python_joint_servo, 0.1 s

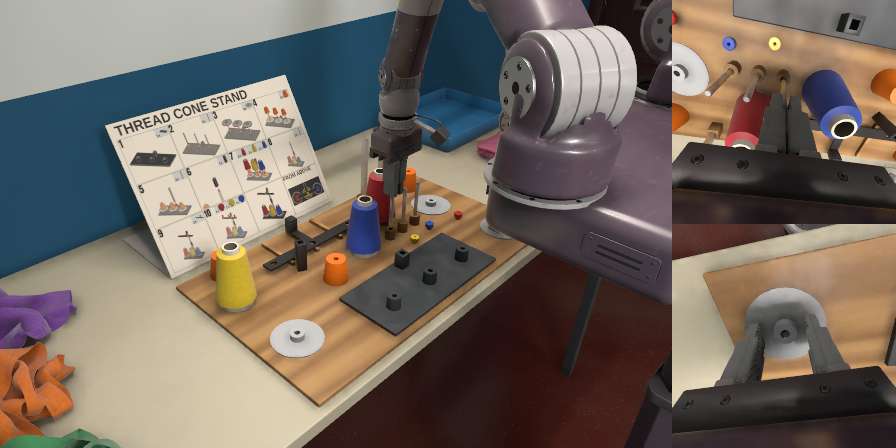R joints 7 40 63 86 1 -8 -8, 304 -219 28, -1 0 -100, -1 100 0, 46. L joints -29 54 19 83 0 25 29, 443 -22 126, 0 0 -100, 0 100 0, 6. Torso joints 849. Base. Camera -178 746 656, 61 -59 -53, -70 -71 0
right.servo_j([0.121, 0.700, 1.092, 1.494, 0.012, -0.142, -0.146])
right.gripper.move(0.046)
left.servo_j([-0.503, 0.939, 0.325, 1.442, -0.004, 0.437, 0.507])
left.gripper.move(0.006)
torso.move(0.849)
base.move(0.000, 0.000, 0.000)

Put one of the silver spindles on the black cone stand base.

right.servo_j([0.120, 0.700, 1.093, 1.495, 0.012, -0.143, -0.146])
left.servo_j([-0.509, 0.822, 0.361, 1.562, -0.005, 0.402, 0.514])
left.gripper.move(0.000)
